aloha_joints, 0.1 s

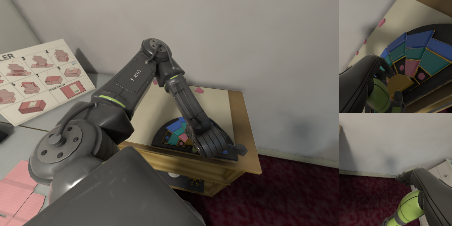R joints 76 42 -47 107 -123 103 -133, 520 -207 256, 0 0 -100, 100 0 0, 96, tips 15 -12 123, 21 106 124, 4 106 125, -13 107 122, -28 104 102. L joints 95 30 -116 136 59 -105 138, 340 169 48, -9 15 -98, -83 -56 -1, 20, tips 17 -23 107, 17 -70 107, 6 -45 62, -10 -43 56, -22 -42 50. Torso joints 311. Base. Head 44 49. Camera 78 54 537, 47 46 -75, 70 -72 0
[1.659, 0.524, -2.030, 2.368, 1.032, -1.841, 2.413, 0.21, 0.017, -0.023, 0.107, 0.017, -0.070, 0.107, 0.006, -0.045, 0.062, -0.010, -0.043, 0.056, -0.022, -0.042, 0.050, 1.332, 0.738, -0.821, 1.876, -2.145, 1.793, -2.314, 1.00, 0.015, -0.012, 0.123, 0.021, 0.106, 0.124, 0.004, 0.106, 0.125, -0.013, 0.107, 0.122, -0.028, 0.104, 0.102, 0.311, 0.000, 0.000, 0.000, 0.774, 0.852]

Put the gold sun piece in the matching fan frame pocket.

[1.670, 0.516, -2.039, 2.365, 1.042, -1.828, 2.420, 0.05, 0.017, -0.030, 0.104, 0.018, -0.061, 0.105, 0.006, -0.045, 0.063, -0.010, -0.043, 0.056, -0.022, -0.042, 0.050, 1.336, 0.737, -0.820, 1.873, -2.143, 1.796, -2.315, 1.00, 0.015, -0.012, 0.123, 0.021, 0.106, 0.124, 0.004, 0.106, 0.125, -0.013, 0.107, 0.122, -0.028, 0.104, 0.102, 0.310, 0.000, 0.000, 0.000, 0.773, 0.852]
